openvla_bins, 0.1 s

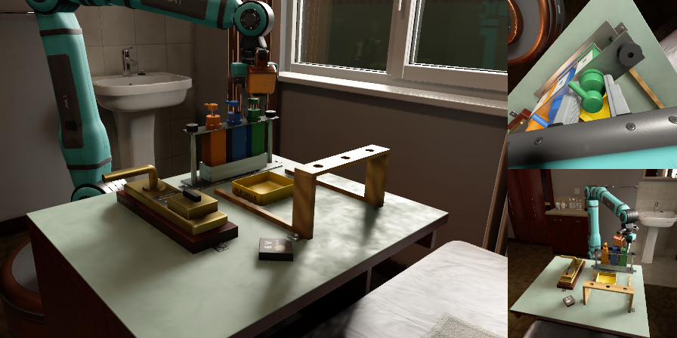R -1 -148 1129, -1 95 32, 98 -5 19, 32. Camera 386, 1 -95 -33

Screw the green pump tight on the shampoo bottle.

128 128 128 128 128 128 0
